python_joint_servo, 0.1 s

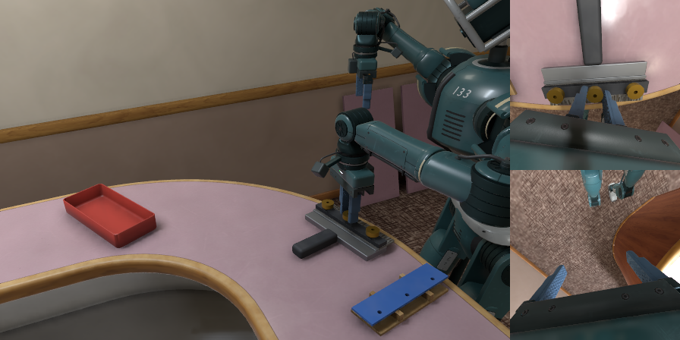R joints 127 52 -93 126 -56 97 -104, 305 -178 177, 0 0 -100, 0 100 0, 110. L joints 99 60 -91 118 -83 93 77, 397 243 51, 0 -1 -100, 33 -94 1, 28. Torso joints 473. Base. Camera 541 1084 590, 6 -89 -45, -100 -5 -5
right.servo_j([2.219, 0.908, -1.631, 2.205, -0.981, 1.694, -1.819])
right.gripper.move(0.110)
left.servo_j([1.724, 1.044, -1.595, 2.055, -1.451, 1.625, 1.350])
left.gripper.move(0.028)
torso.move(0.473)
base.move(0.000, 0.000, 0.000)

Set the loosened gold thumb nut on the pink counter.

right.servo_j([2.220, 0.908, -1.630, 2.204, -0.979, 1.696, -1.819])
left.servo_j([1.751, 1.045, -1.617, 2.055, -1.438, 1.617, 1.864])
left.gripper.move(0.023)
